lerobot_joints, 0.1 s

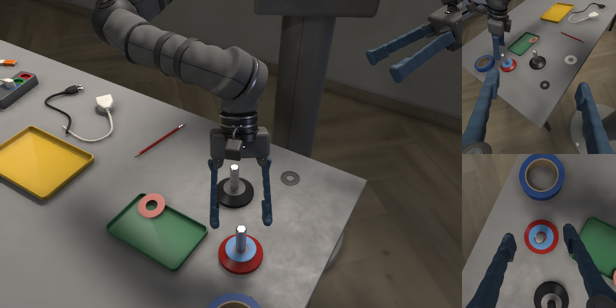R joints 70 36 -77 95 -152 91 24, 650 -157 121, 43 5 -90, 14 -99 1, 79. L joints 18 41 -3 140 -120 97 -66, 384 111 287, 23 -82 -52, -95 -7 -31, 124. Camera 1102 -140 702, -73 -5 -69, -7 100 0
{"right_j1.pos": 70.3, "right_j2.pos": 36.2, "right_j3.pos": -76.6, "right_j4.pos": 95.4, "right_j5.pos": -152.4, "right_j6.pos": 91.5, "right_j7.pos": 23.7, "right_grip.pos": 64, "left_j1.pos": 18.2, "left_j2.pos": 40.9, "left_j3.pos": -3.0, "left_j4.pos": 140.4, "left_j5.pos": -120.3, "left_j6.pos": 97.2, "left_j7.pos": -66.5, "left_grip.pos": 100}

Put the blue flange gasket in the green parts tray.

{"right_j1.pos": 70.1, "right_j2.pos": 36.0, "right_j3.pos": -76.5, "right_j4.pos": 95.3, "right_j5.pos": -152.5, "right_j6.pos": 91.1, "right_j7.pos": 23.8, "right_grip.pos": 64, "left_j1.pos": 18.1, "left_j2.pos": 40.9, "left_j3.pos": -3.0, "left_j4.pos": 140.4, "left_j5.pos": -120.3, "left_j6.pos": 97.2, "left_j7.pos": -66.5, "left_grip.pos": 100}
